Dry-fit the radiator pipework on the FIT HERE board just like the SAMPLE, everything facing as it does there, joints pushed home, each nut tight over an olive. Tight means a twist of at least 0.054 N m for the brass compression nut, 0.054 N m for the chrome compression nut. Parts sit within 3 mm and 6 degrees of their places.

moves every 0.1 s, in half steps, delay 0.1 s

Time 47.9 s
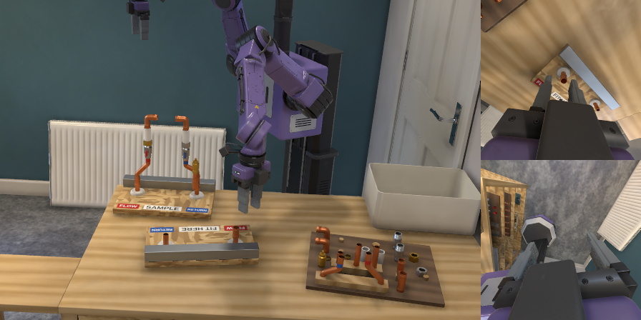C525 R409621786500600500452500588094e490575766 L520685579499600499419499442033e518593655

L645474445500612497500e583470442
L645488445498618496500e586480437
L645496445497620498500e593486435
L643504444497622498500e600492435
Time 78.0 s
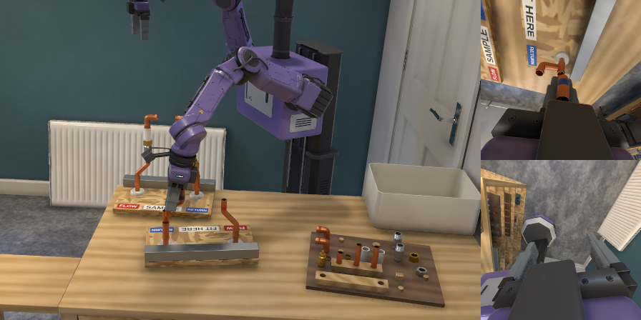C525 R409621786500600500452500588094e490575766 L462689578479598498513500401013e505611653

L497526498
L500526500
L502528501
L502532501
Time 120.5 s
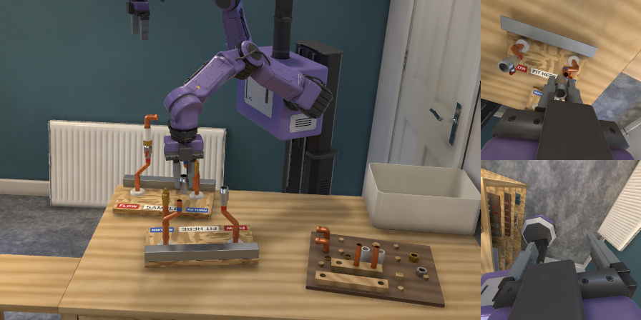C525 R409621786500600500452500588094e490575766 L472672580501600500403500476023e507605655

hold
L498500499
L490506497502500501500
L481512496503500502500
L481520496
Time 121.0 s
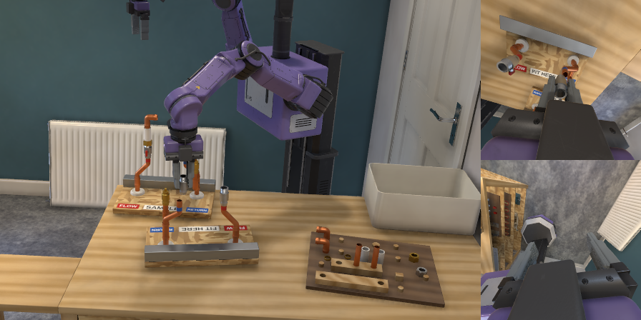C525 R409621786500600500452500588094e490575766 L471672580500600500403500476023e507606654

L490524497
L496526499
L500526500
L500528500
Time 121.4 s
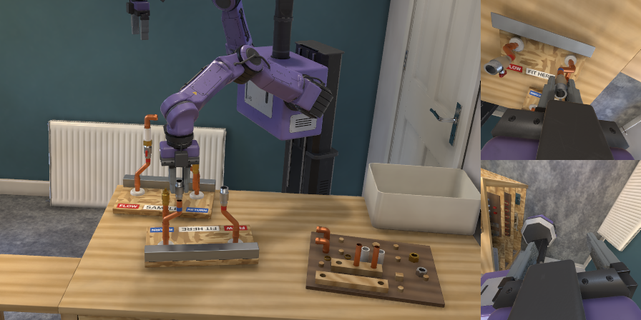C525 R409621785500600500452500588094e490575766 L469676579499600501403500476023e507609652

L502532501
L500530500
L500532500
L500528500
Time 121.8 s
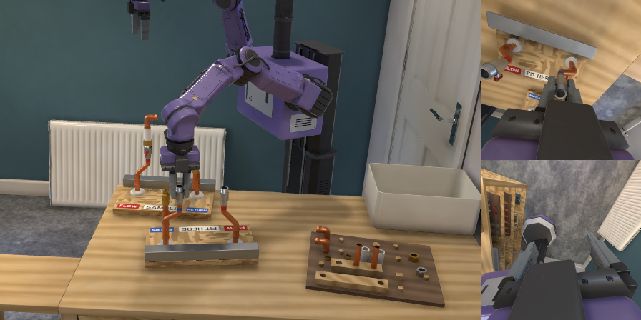C525 R409621786500600500452500588094e490575766 L469679579499600501403499476023e506610652

L498530499
L498530499
L498526499
L498508499
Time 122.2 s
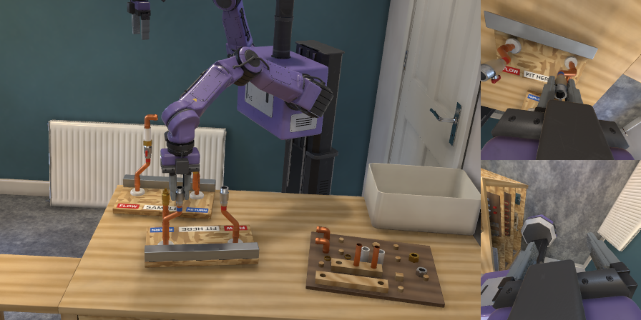C525 R409621786500600500452500588094e490575766 L469681579499600500403499476023e506610652

L498494499
L498490499
hold
hold
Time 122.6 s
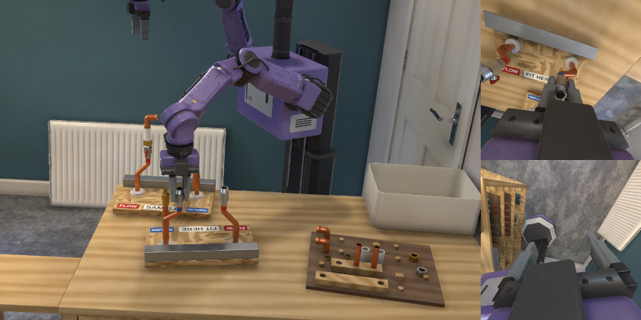C525 R409621785500600500452500588094e490575766 L469681579500600501403500476023e506610652

hold
L502498501500500500500
hold
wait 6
L500498500500500500511
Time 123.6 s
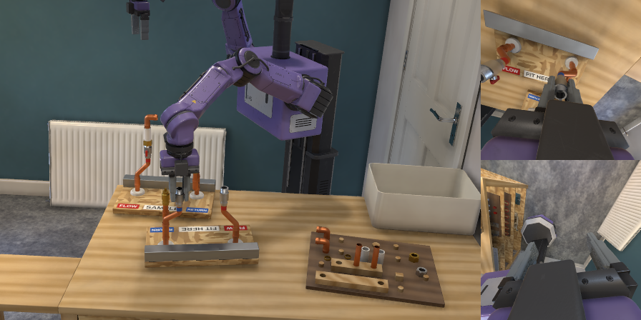C525 R409621785500600500452500588094e490575766 L469681579500600502403500476023e506610652

hold
hold
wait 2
L500492500
L500476500
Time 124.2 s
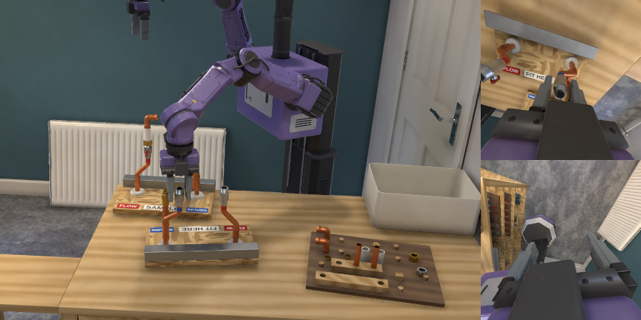C525 R409621786500600500452500588094e490575766 L469681579500600502403500476034e506610652

L500448500
L500418500
L520398497498502499500
L549388494498504499500
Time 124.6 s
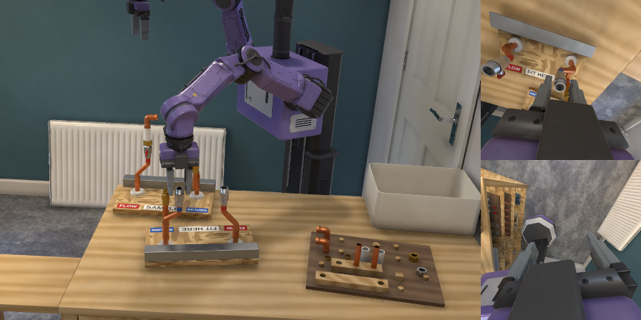C525 R409621786500600500452500588094e490575766 L469674579500600502403500476034e508607652

L591402488500508500500e536440519
L629426484500510500500
L654458480500512500500
L665484478500514500500
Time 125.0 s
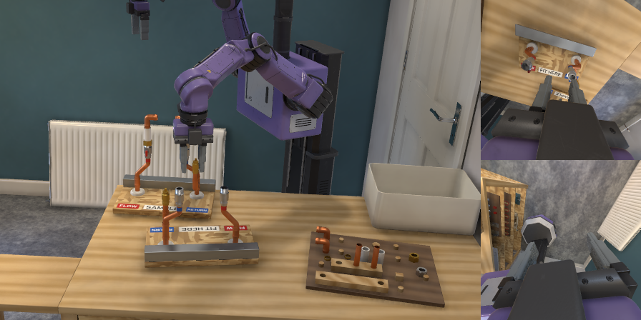C525 R409621786500600500452500588094e490575766 L484657577499600501402500480034e515595655

L670504479500514500500
L671518477501514498500e538470496
L671528477501516498500e535478486
L670534479500516497500e535486476
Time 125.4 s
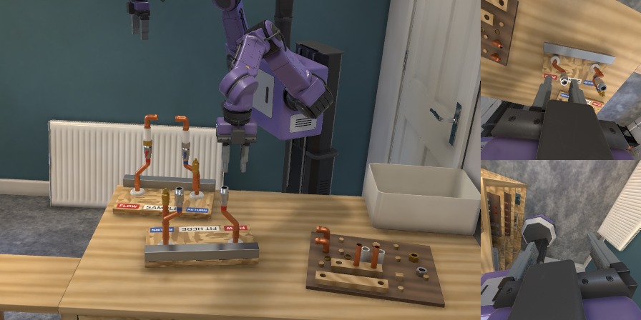C525 R409621786500600500452500588094e490575766 L511657573499600501401499488034e522589655

L667540479498516499500e540488470
L667544479498516499500e544492461
L665550478498516499500
L664554477500516497500
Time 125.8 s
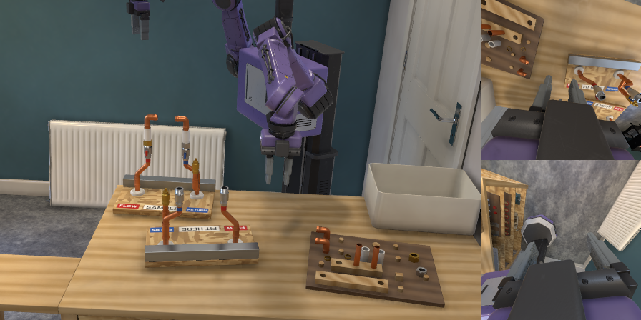C525 R409621786500600500452500588094e490575766 L535663571499600501400499496034e527588651

L663560479500516497500
L660564479500516497500e563516435
L659570481498514499500e567522433
L655576478498514499500e571532431
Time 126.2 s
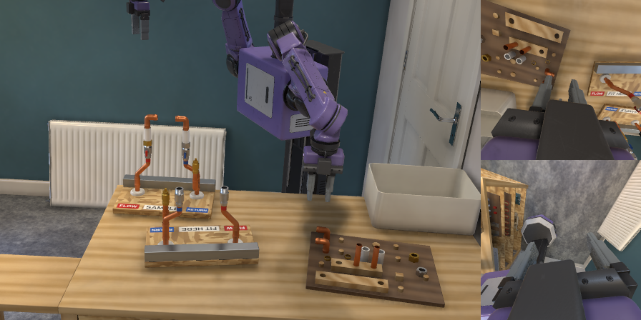C525 R409621786500600500452500588094e490575766 L561672567499600501400499505034e537588642

L651582480498512499500e577538430
L644590480498510499500e580546429
L622586483498506499500
L592572486
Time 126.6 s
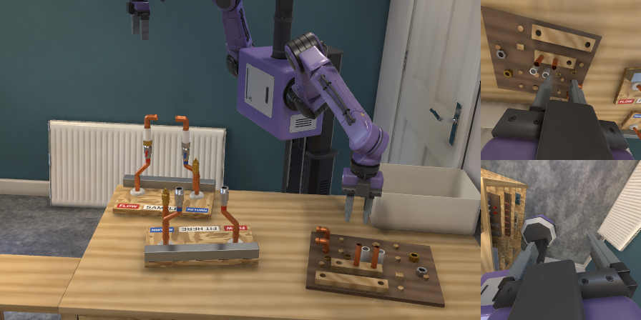C525 R409621786500600500452500588094e490575766 L586684564499600501401499513034e550594630

L558550493
hold
hold
hold
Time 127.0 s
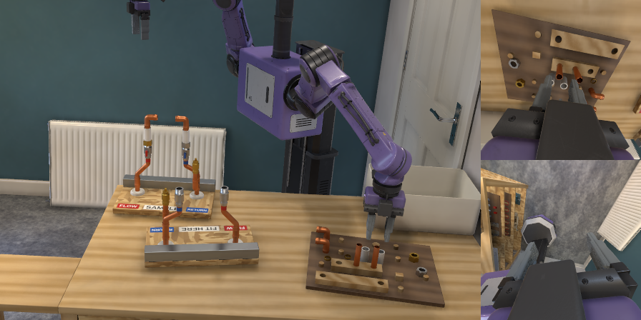C525 R409621785500600500452500588094e490575766 L598694563499600501401499514034e558599624

hold
hold
L501516498500502500494
L501532498
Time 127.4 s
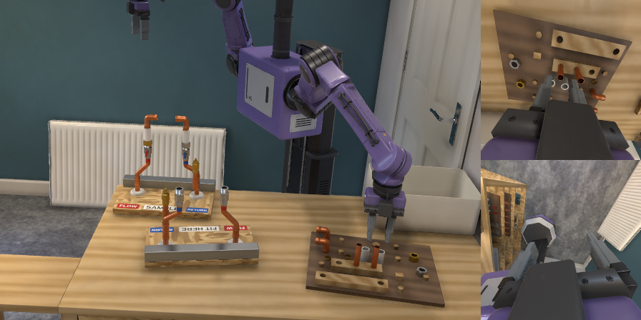C525 R409621786500600500452500588094e490575766 L598694563500600500401500514034e558599624

L501552498
L501560498498500499500
L501554498
L500540500
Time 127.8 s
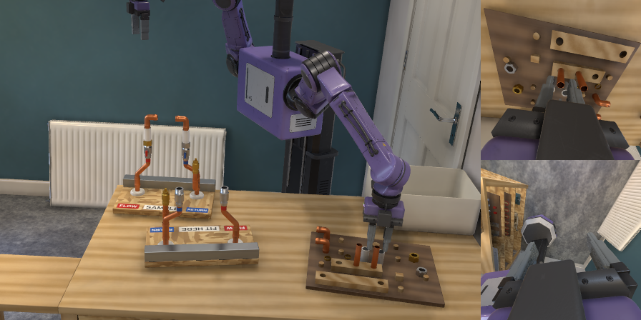C525 R409621786500600500452500588094e490575766 L598703562500600500401500515028e559602622

L500522500
hold
hold
hold
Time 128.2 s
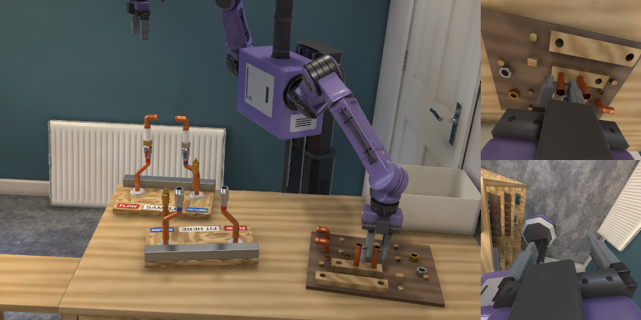C525 R409621786500600500452500588094e490575766 L598707562500600500401500515028e560605620

L500500500500500500472
hold
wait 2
L502496501
L502488501
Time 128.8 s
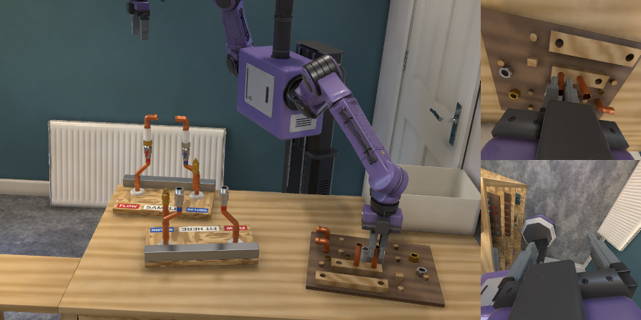C525 R409621786500600500452500588094e490575766 L598707562500600500401500515013e560605620

L499474502
L499446502
L496418502e482468524
L488390503
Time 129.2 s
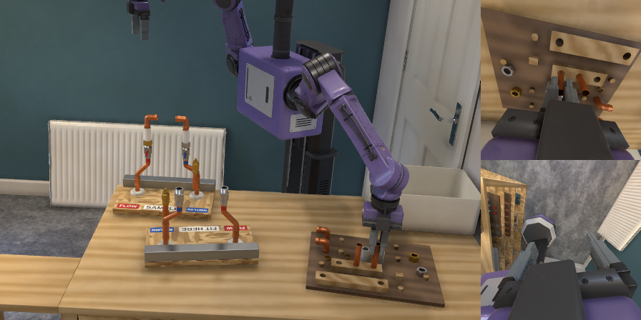C525 R409621785500600500452500588094e490575766 L598703562500600500401500515013e559603622

L474374505502498501500
L450368510502496501500
L429368515
L406380520501496498500
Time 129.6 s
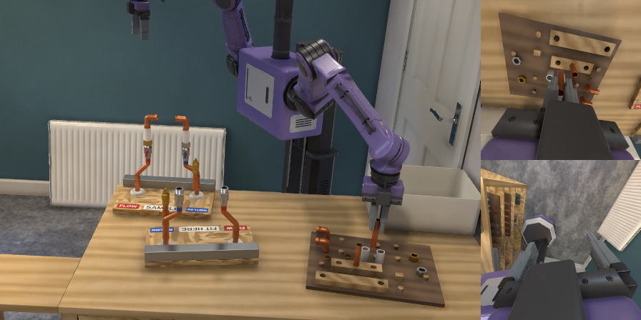C525 R409621786500600500452500588094e490576766 L595684563500600499401500514013e555595628

L388392524501496498500e432456569
L371408526502496501500e429466569
L361422529502496501500
L354436529502494501500
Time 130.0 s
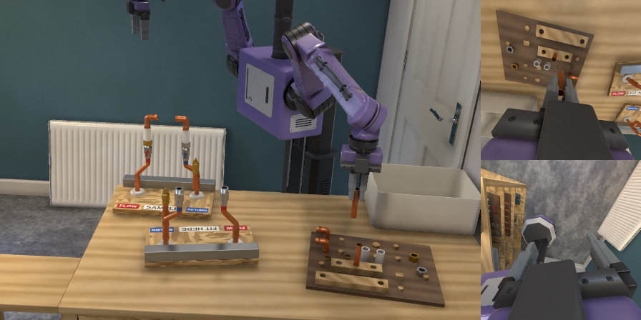C525 R409621786500600500452500588094e490575766 L575664567501600499401501511013e542586643

L351446529502494501500
L349456530502494501500
L346464530e444500556
L343472531502496501500e445506551
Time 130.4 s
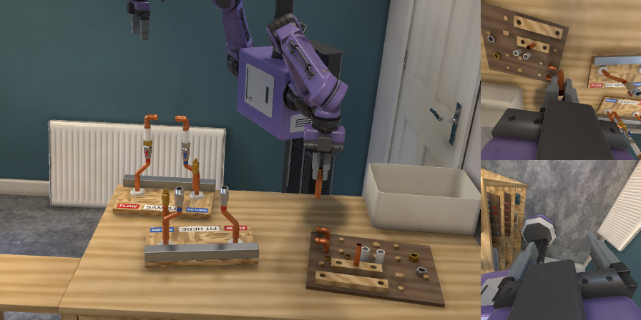C525 R409621786500600500452500588094e490575766 L555656571501600499400501508013e534584651

L342480532502496501500e447512545
L340488531502496501500e452514542
L342496532502496501500e455518534
L342504532502496501500e457522528
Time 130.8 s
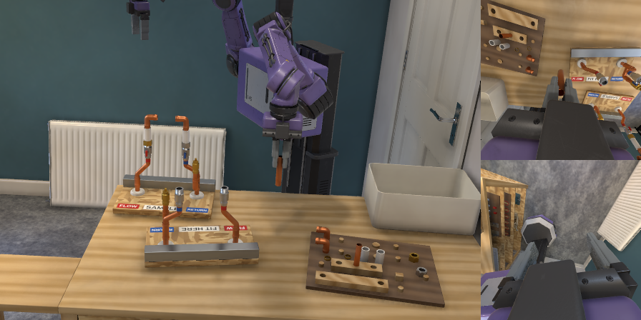C525 R409621786500600500452500588094e490575766 L529652576501600500400501506013e525585659

L349512530e460524520
L374518526e465524514
L407518518
L447514511
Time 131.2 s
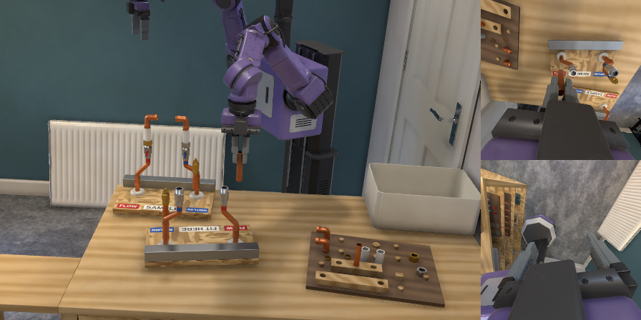C525 R409621786500600500452500588094e490575766 L505653580501600500400501504013e518589662

hold
hold
hold
hold
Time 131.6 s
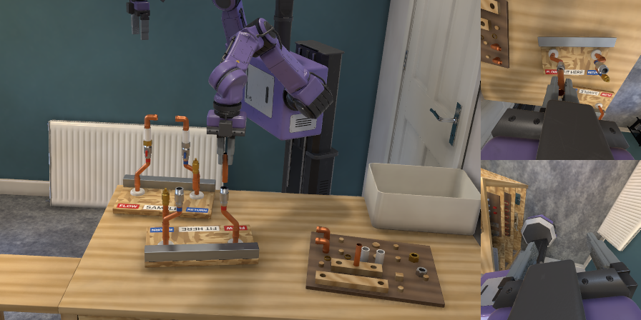C525 R409621786500600500452500588094e490575766 L498655582500600500400500504013e516590663

hold
L500506507
L502514511
L500520513
L500522507
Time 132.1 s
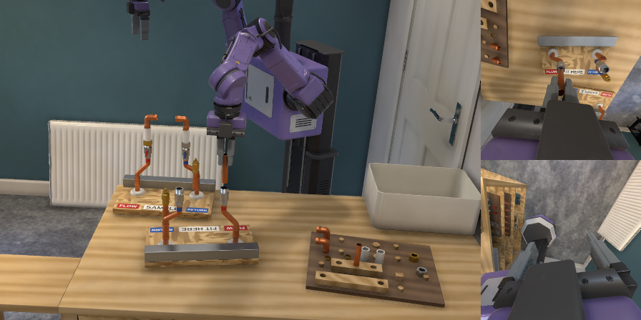C525 R409621786500600500452500588094e490575766 L498656583500600500400500504013e516590664

L500526503
L500528500
L501530498
L501530498
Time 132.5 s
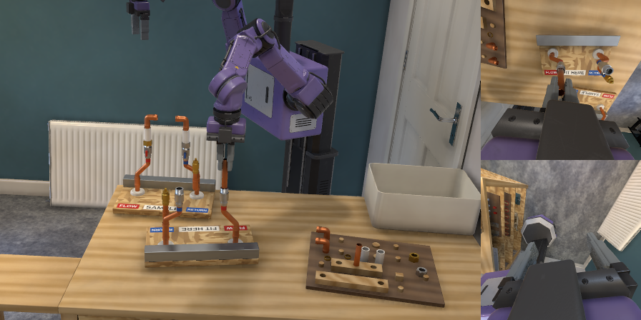C525 R409621786500600500452500588094e490575766 L498660583500600501400500504013e515591664

L500522500
L500512500497500500500
hold
hold
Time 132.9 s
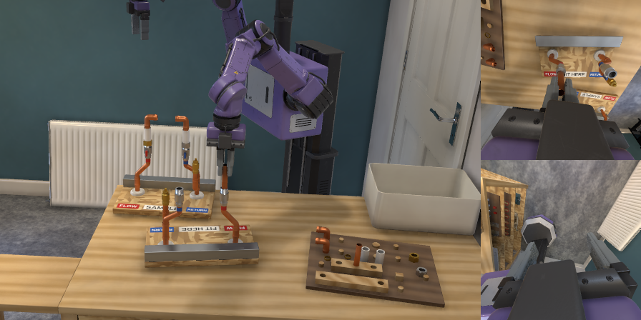C525 R409621786500600500452500588094e490575766 L498663583500600500400500504013e514592664

L500502500500500500500
hold
L500502500500500500515
hold
hold
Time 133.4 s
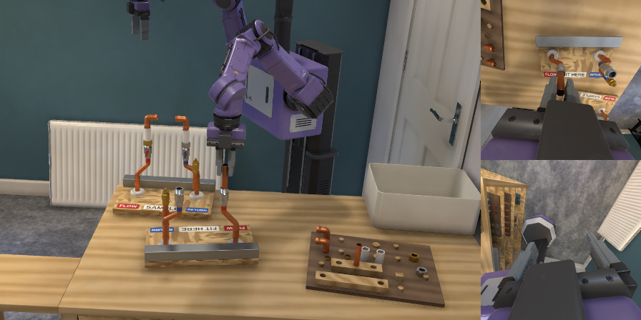C525 R409621786500600500452500588094e490575766 L498663583500600500400500504028e514592664

hold
L500492500
L500480500
L500456500
L503428500e518482503
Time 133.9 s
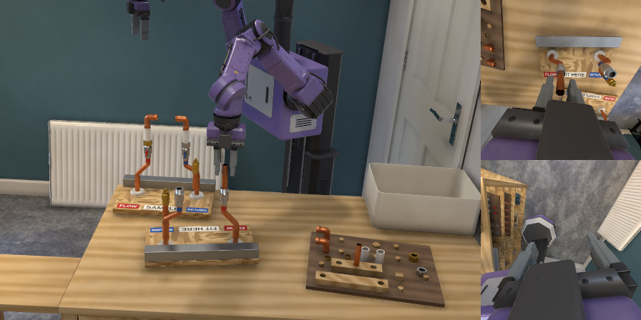C525 R409621786500600500452500588094e490575766 L498663583500600499400500504028e514592664

L521404495e527474500
L553394489e540468497
L594408480500502500500e548464488
L630438472502504501500e553466482
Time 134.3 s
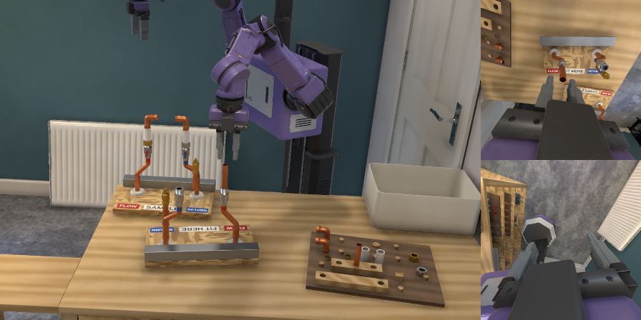C525 R409621786500600500452500588094e490575766 L501649583500600499400500504028e518588665

L654474467e551472475
L663506464503506500500e547480467
L663530464
L659550466500506497500
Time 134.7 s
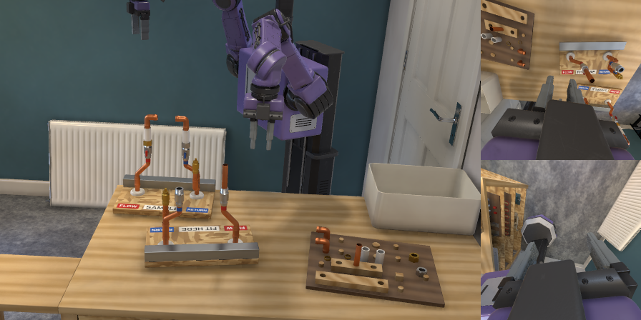C525 R409621786500600500452500588094e490575766 L527642577499600500400499507028e529582660

L654566467498506499500
L648582468498506499500
L643596469498506499500e537518433
L634606470e536526427
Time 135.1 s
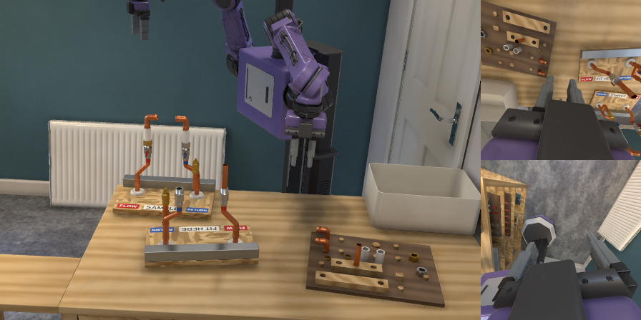C525 R409621786500600500452500588094e490575766 L549651572499600500400499510028e534582654

L626616471500504497500e537534423
L618624475500504497500e542538419
L608632478498504499500e545546419
L600638479498504499500
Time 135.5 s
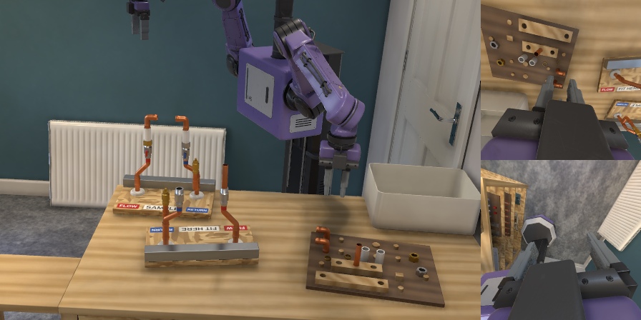C525 R409621786500600500452500588094e490575766 L572672567500600501401499513028e543589638

L583626482
L562602486
L539568491
hold
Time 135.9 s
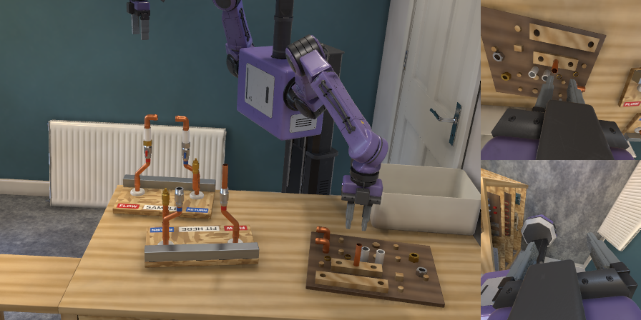C525 R409621785500600500452500588094e490575766 L586691564499600501401499514028e550596628

hold
L501502498
hold
hold
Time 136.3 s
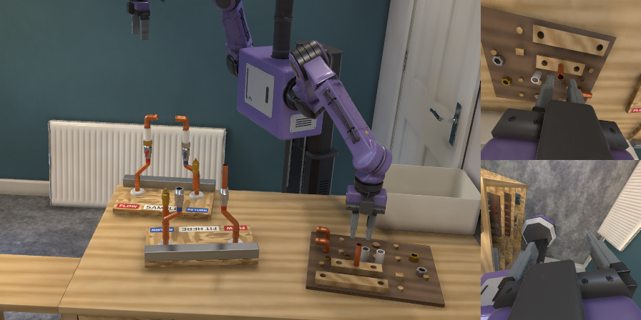C525 R409621786500600500452500588094e490575766 L587694564500600500401500514028e551597627

L501516498
L501532498500502500500
L500550500
L500560500
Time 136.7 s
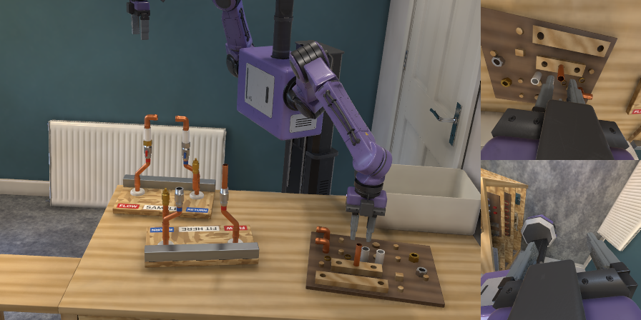C525 R409621786500600500452500588094e490575766 L587697564500600500401500514028e552599625

L500554500
L500542500e498522486
L500522500
hold
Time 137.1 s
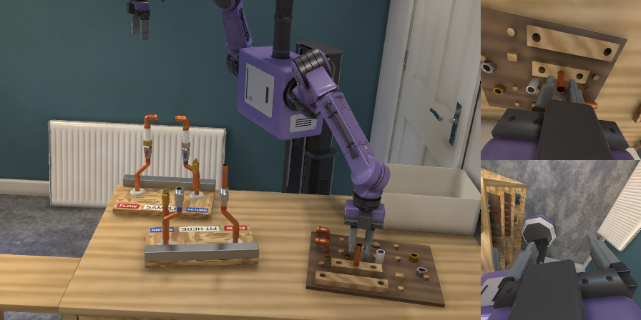C525 R409621785500600500452500588094e490575766 L587705564500600500401500515028e552602623

hold
hold
L500500500500500500472
hold
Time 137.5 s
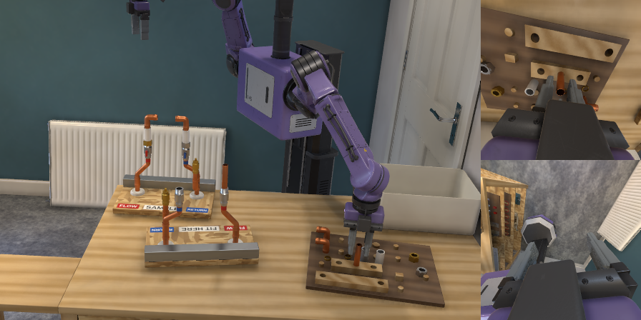C525 R409621786500600500452500588094e490575766 L587706564500600500401500515028e552603623

L500500500
hold
L500498500
L502488501
L500472500
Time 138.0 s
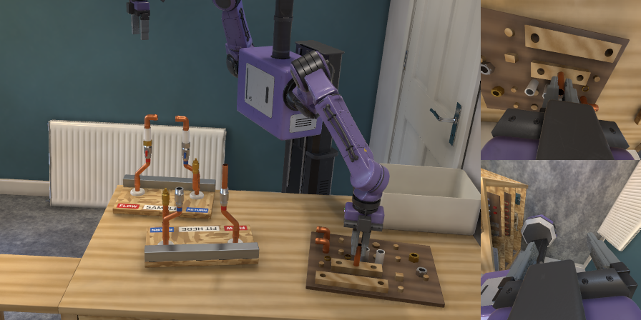C525 R409621786500600500452500588094e490575766 L587706564500600500401500515013e552603623

L497440500
L489410502
L469384505500498500500
L441372509
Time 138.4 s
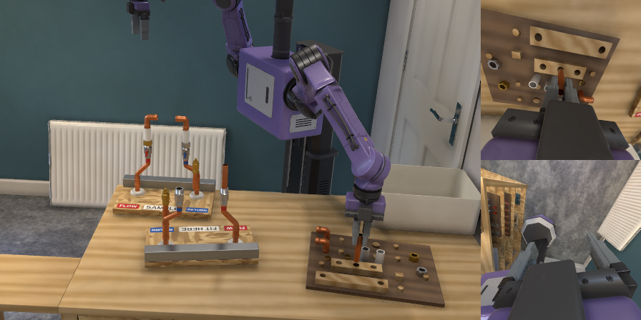C525 R409621785500600500452500588094e490575766 L586697564500600500401500515013e551599625

L409374512500496500500e444448568
L384382516e434456573
L364396516502496501500
L353408518502496501500
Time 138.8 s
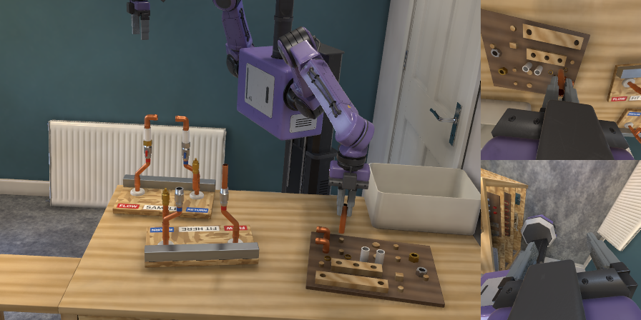C525 R409621786500600500452500588094e490575766 L572676566500600499401500513013e543590636

L346418520502494501500
L340426521
L337434521502494501500e447496555
L333442521e448504546
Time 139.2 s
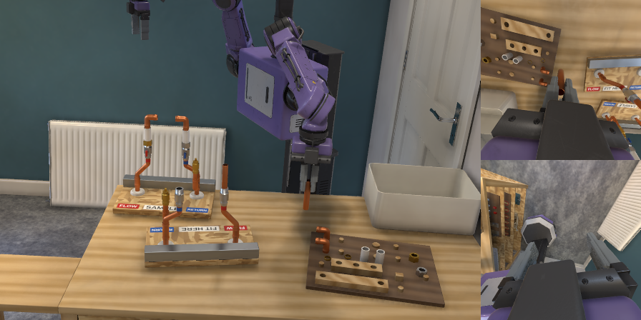C525 R409621786500600500452500588094e490575766 L544661569500600499400500510013e531586650

L332450522502496501500e451510539
L330456521502496501500e457514531
L327462522502496501500
L327468522502494501500
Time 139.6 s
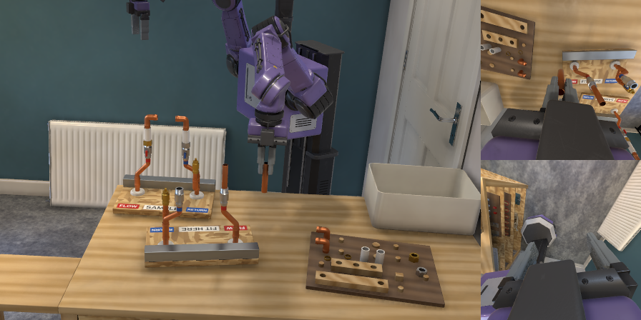C525 R409621786500600500452500588094e490575766 L517653572501600500400501507013e524588655

L325476522
L325486522499496502500
L325500522e459550482
L333512521499498502500e459560472
